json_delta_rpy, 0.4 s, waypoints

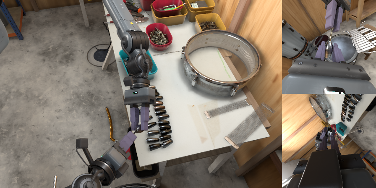R 509 -38 312, 23 89 -40, -49 -25 -84, 16. L 527 22 284, 23 -89 -40, -87 0 -50, 26. Base. Camera 613 -285 939, -14 54 -83, 97 25 0

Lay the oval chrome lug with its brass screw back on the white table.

{"right": {"position": {"x": 0.1, "y": 0.2, "z": 0.2}, "rotation": {"roll": 0.0, "pitch": 0.1, "yaw": 0.0}, "grip": 0.10}, "left": {"position": {"x": 0.0, "y": 0.0, "z": 0.1}, "grip": 0.00}}
